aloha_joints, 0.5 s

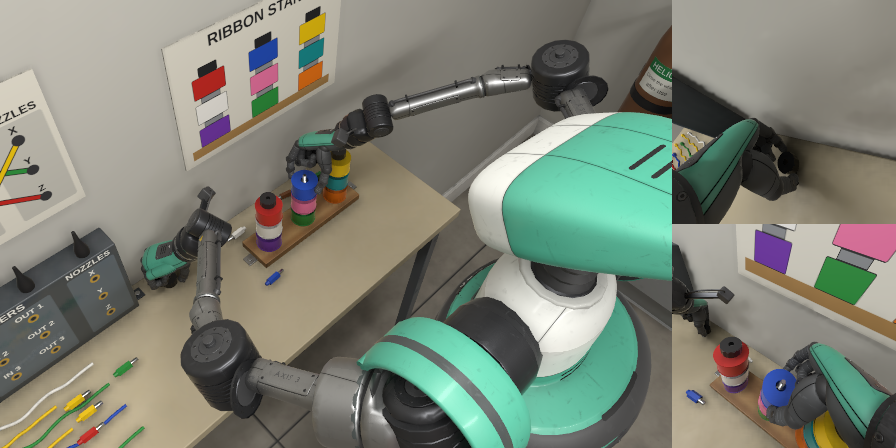R joints 94 47 -113 97 73 -29 57, 544 -96 142, -7 36 -93, 98 20 0, 35, tips 15 11 125, 15 77 125, 6 45 64, -10 43 57, -22 41 52. L joints 65 25 -85 61 33 -72 95, 615 217 17, 0 0 -100, -70 -71 0, 22, tips 15 -21 125, 16 -73 125, 6 -44 74, -10 -40 66, -22 -39 60. Torso joints 363. Base. Camera -37 484 1081, 39 -46 -80, -71 -70 7
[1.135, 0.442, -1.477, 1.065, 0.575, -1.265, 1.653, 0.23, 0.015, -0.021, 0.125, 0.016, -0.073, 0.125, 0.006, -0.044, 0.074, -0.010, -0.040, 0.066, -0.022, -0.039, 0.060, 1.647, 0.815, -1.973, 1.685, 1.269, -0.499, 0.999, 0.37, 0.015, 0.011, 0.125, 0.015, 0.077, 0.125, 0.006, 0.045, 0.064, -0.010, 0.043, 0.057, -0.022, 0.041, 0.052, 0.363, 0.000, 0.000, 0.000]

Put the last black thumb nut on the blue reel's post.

[1.136, 0.442, -1.477, 1.065, 0.575, -1.265, 1.653, 0.01, 0.015, -0.030, 0.124, 0.015, -0.066, 0.125, 0.006, -0.044, 0.074, -0.010, -0.041, 0.065, -0.022, -0.039, 0.059, 1.647, 0.815, -1.973, 1.685, 1.269, -0.499, 0.999, 0.46, 0.015, 0.004, 0.125, 0.015, 0.086, 0.126, 0.006, 0.045, 0.066, -0.010, 0.042, 0.058, -0.022, 0.041, 0.053, 0.363, 0.000, 0.000, 0.000]
